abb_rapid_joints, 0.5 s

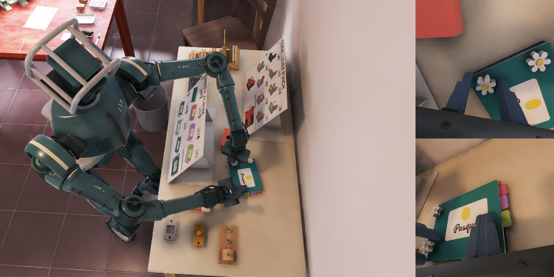R joints 74 -4 -109 50 -54 10 -16, 587 191 29, 37 77 -52, 72 -59 -36, 0. L joints 97 45 -121 90 95 -64 136, 494 270 30, 0 0 -100, 100 7 0, 36. Torso joints 356. Base. Camera 759 -392 1354, -28 45 -85, 84 54 2
T_ROB_R: MoveAbsJ [73.7,-4.2,-108.7,49.7,-53.9,10.3,-16.0], vmax, fine, tool0;
T_ROB_R: g_MoveTo 0.0;
T_ROB_L: MoveAbsJ [96.8,44.9,-121.1,89.7,95.4,-64.1,136.2], vmax, fine, tool0;
T_ROB_L: g_MoveTo 36.1;
Set_torso [355.6];
Set_base [0.0,0.0,0.0];

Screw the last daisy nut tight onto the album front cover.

T_ROB_R: MoveAbsJ [73.6,-4.3,-108.8,49.2,-53.9,10.6,-16.0], vmax, fine, tool0;
T_ROB_L: MoveAbsJ [96.9,45.0,-121.1,89.7,95.4,-64.1,136.4], vmax, fine, tool0;
T_ROB_L: g_MoveTo 14.1;
Set_base [0.0,0.2,0.0];
